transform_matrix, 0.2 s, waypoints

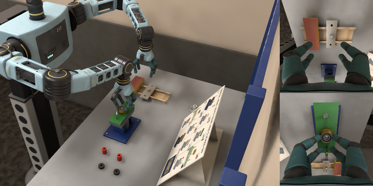R 452 15 138, 0 0 -100, -100 0 0, 26, tips 19 -20 132, 19 22 132, -19 17 131, -19 -17 131. L 433 288 150, 0 0 -100, 100 -1 0, 70, tips 19 43 131, 19 -43 131, -19 -43 131, -19 43 131. Base. Camera 942 -877 1035, -32 71 -63, 90 43 1
right matrix: -0.003 -1.000 -0.003 0.452 -1.000 0.003 -0.001 0.015 0.001 0.003 -1.000 0.138; gripper: 0.026; thumb: 0.019 -0.020 0.132; index: 0.019 0.022 0.132; middle: -0.019 0.017 0.131; ring: -0.019 -0.017 0.131
left matrix: 0.006 1.000 0.002 0.433 1.000 -0.006 -0.001 0.288 -0.001 0.002 -1.000 0.150; gripper: 0.070; thumb: 0.019 0.043 0.131; index: 0.019 -0.043 0.131; middle: -0.019 -0.043 0.131; ring: -0.019 0.043 0.131
base: 0.000 0.000 0.000

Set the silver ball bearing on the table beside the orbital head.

right matrix: -0.003 -1.000 -0.003 0.452 -1.000 0.003 -0.001 0.015 0.001 0.003 -1.000 0.137; gripper: 0.010; thumb: 0.019 -0.011 0.128; index: 0.019 0.006 0.125; middle: -0.019 0.006 0.125; ring: -0.019 -0.007 0.126
left index: 0.019 -0.044 0.131
